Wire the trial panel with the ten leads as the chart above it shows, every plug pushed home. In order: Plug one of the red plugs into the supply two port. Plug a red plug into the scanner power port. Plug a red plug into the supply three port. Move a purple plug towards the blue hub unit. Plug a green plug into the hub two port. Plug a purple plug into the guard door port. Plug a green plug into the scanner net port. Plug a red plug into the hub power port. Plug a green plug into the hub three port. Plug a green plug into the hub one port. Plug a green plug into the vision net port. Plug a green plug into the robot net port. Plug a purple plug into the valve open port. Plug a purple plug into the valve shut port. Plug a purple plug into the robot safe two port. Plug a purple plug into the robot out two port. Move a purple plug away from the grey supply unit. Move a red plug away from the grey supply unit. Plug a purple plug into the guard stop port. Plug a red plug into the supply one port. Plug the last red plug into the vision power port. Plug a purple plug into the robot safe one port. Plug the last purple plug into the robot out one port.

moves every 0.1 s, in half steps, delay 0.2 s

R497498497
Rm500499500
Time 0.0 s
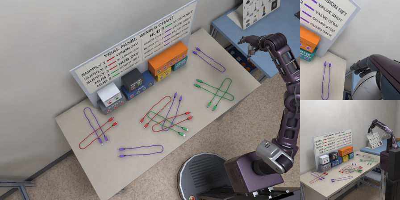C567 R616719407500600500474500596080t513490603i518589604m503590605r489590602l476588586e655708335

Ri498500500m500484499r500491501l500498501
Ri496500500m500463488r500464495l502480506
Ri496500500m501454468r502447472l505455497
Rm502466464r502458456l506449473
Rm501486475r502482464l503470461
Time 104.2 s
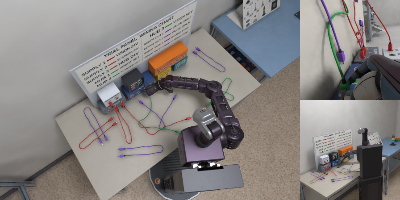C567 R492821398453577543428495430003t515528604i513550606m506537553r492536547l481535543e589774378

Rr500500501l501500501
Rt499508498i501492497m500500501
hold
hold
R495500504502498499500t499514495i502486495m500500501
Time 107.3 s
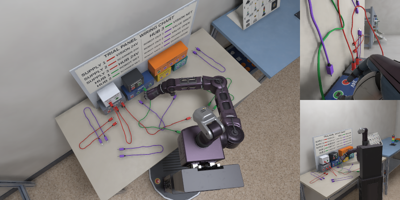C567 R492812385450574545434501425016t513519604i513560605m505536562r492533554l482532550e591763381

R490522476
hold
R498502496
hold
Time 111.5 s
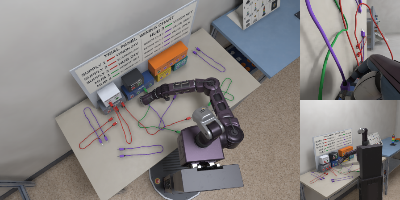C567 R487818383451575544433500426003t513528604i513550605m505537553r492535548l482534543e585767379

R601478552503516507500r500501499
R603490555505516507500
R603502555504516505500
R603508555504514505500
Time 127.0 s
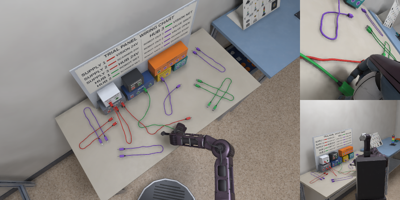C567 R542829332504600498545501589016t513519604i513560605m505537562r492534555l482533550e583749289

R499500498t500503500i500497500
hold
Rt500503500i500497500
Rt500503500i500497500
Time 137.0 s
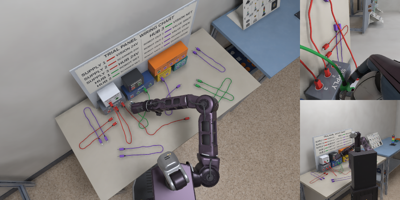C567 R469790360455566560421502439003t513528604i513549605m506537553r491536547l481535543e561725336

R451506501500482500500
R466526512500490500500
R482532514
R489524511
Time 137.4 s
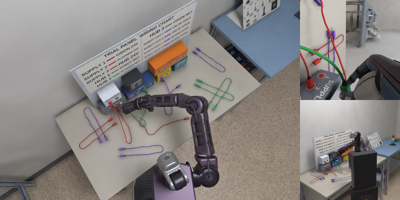C567 R458790360448567553430502429003t513528604i513549605m506537553r491536547l481535543e551727336

R495512504
hold
hold
hold
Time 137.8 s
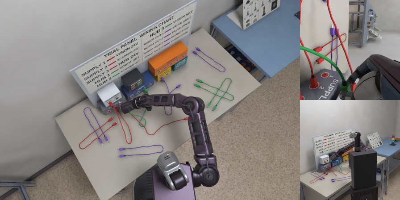C567 R457794361447567553430502428003t513528604i513549605m506537553r491536547l481535543e549731337

R493498505494506496500
R488496513488512492500
R480496521483516490500e456488488
R478498524483516490500e456496488
R481500523488510492500e465506493
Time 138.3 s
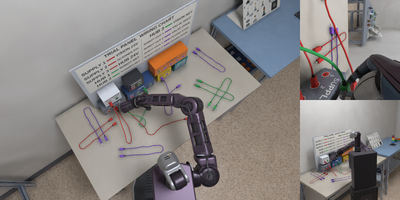C567 R455794363452571552427501432003t513528604i513549605m506537553r491536547l481535543e544729335

R484498519496504495500e476508495
R488498513501498497500t502512496i502490496e485514500
R491498510504496498500
hold
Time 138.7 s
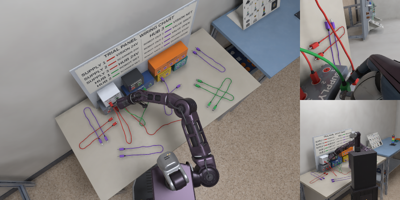C567 R452794367459577549423499436003t513528604i513549605m506537553r491536547l481535543e539730334

hold
hold
R493500505501498497500t501514495i501487495
R491500510503494497500t502521491i503480491
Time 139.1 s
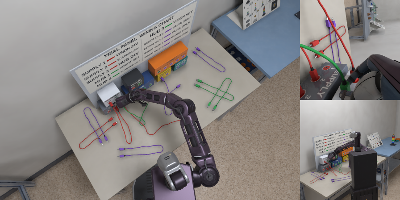C567 R451794369458576549424501435003t514528604i514550605m506537553r491536547l481535543e538731334

R488500513506492493500t502523490i504478490e482518499
R487500516506490493500t502523490e482522499
R487500516506492493500i503477489
R488502518505492496500t499522491
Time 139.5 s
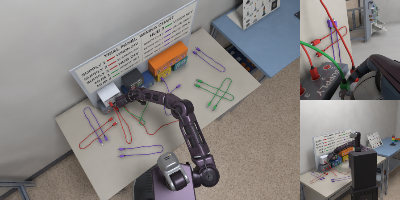C567 R450794370459577549427504432002t515529604i514550605m506537553r491536547l481535543e536733334

hold
R492502512t496521491
hold
hold
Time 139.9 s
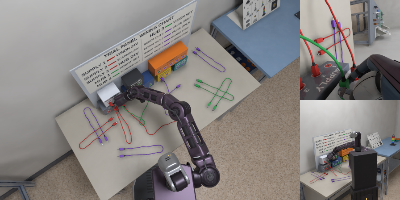C567 R449794371458577549430508429001t518530603i515550605m506537553r491536547l481535543e533735333

hold
R495504504502500499500t497511496i501487495
R498504501t500501500i500499500e508504503
R499504498t500498500i500502500e514502503
R500502496t500496500i500504500e510502504
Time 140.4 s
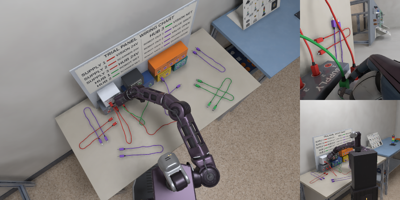C567 R449793371458577549430508429001t518530603i515550605m506537553r491536547l481535543e533735333

R502496495t498492500i500508500m500500502r500500501l500500501e510498503
R505488491t496491501i499507500m500500505r500500503l500499503e514494503
R511474485t496494501r500499503e521482504
R519462477t496498500i498501500m499500505r500498505l501498503e536466503
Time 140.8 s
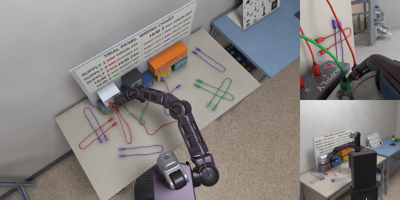C567 R450794371459577549430508429009t518525604i515555605m506537554r491536547l481535543e535735334

R531458470497504503500m499500504r500498504l501499503e552460505
R542466470491510506500t499500500i499500500m500499504r500500503e566470508
R553484476485516511500m500500502r500500502
R559500485479522513500l500500502
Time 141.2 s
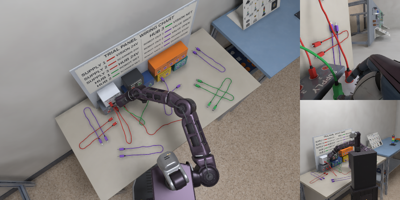C567 R453788368459576549430508429016t513520604i513560605m505537560r491534553l482533547e541730335

R560514488476526514500
R561518490474528515500r500500501
R559520491474528515500
R559518491476530514500
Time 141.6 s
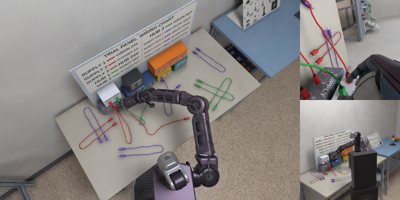C567 R464787364459579546421494440016t513519604i513560605m505537562r492534555l482533550e556728337

R559518491477532514500
R559518491477532514500
R559518491477532512500
R559518491479532511500
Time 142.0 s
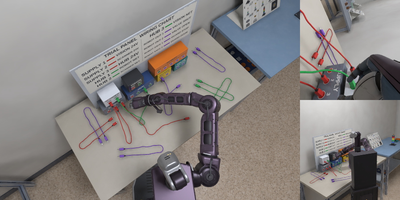C567 R478791363460582540411475462016t513519604i513560605m505537562r492534555l482533550e573731337

R558518489478532509500
R558518489478534509500
R559518491480534508500
R559520491479534506500
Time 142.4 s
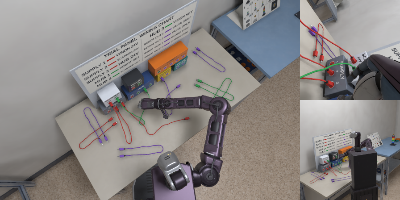C567 R489795361462585536408464487016t513519604i513560605m505537562r492534555l482533550e585734335

R559520491479534506500
R557518492480536504500
R559518491482536503500
R561518490481536501500
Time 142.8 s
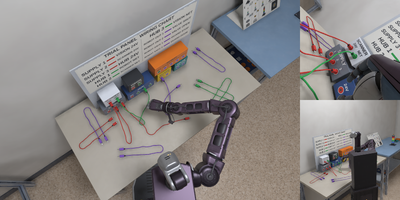C567 R500798360465588532409460511016t513519604i513560605m505537562r492534555l482533550e593736332

R563520490481536501500
R561520490481536501500
R562520492482538499500
R563520491481538497500e543516472
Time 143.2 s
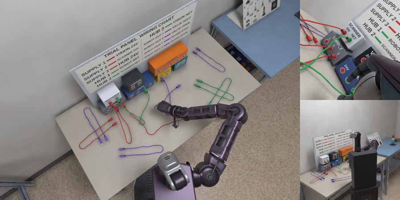C567 R514802358472592528417462541016t513519604i513560605m505537562r492534555l482533550e604737326

R565520491483538496500e547526468
R565520491484538493500e545534467
R565520491484538493500e542532466
R563520491484536492500e538528467
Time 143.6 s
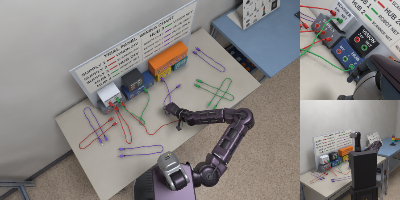C567 R527807357479595523431469565016t513519604i513560605m505537562r492534555l482533550e613742320

R565520491484536492500e529516471
R565522491485536489500e522508476
R566522492484538487500e521514476
R564522493484536487500e521516476
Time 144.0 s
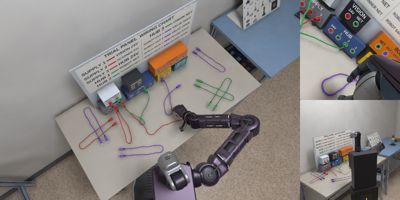C567 R541811355489598516448481583016t513519604i513560605m505537562r492534555l482533550e619745315

R564520493483536485500
R560518493485532485500
R545514494488526487500
R528510495493518492500
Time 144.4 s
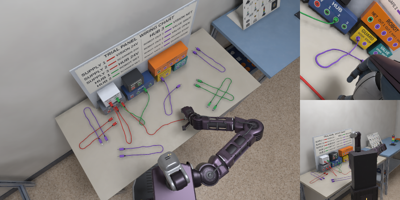C567 R553815354499600508466492594016t513519604i513560605m505537562r492534555l482533550e622747312

R514504497
hold
R500500500499500498500
R497500499
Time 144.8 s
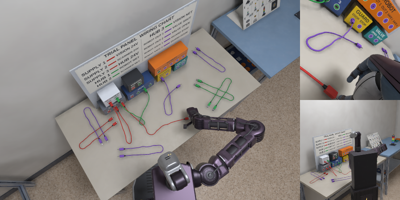C567 R560817353506600502479500598016t513519604i513560605m505537562r492534555l482533550e623747310

hold
hold
R496508500
R493520499501500502500
